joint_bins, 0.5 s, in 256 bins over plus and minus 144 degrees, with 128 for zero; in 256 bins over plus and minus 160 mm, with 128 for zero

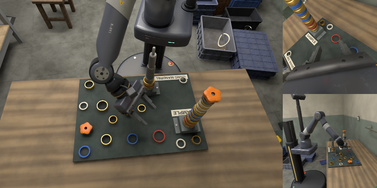R joints 15 53 81 -120 -60 -126, 590 36 102, 24 72 -66, 95 -31 1, 60. Torso joints 510. Base. Camera 820 32 674, -47 -5 -88, -18 98 4

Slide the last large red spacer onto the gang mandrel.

122 135 120 130 130 131 140 128 128 128 128
